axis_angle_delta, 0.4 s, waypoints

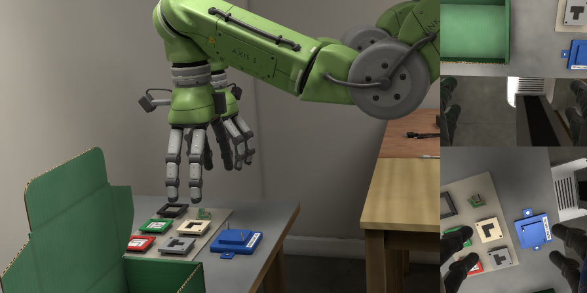R 422 -99 163, -1 0 -100, -97 26 1, 92, tips 18 -55 147, 18 52 147, -18 53 147, -18 -52 147. L 352 169 217, 0 0 -100, 0 -100 0, 126, tips 18 74 147, 18 -74 147, -18 -74 147, -18 74 147. Base. Camera 18 953 495, 35 -90 -26, -94 -33 -9

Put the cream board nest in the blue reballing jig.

right position: 3.1 0.9 -4.7; rotation: 0.02 -0.01 1.00 45.9; gripper: 8.8; thumb: 0.0 0.3 0.0; index: 0.0 -0.1 0.0; middle: 0.0 -0.1 0.0; ring: 0.0 0.1 0.0
left position: 0.0 0.3 0.0
base: 0.0 0.0 0.0
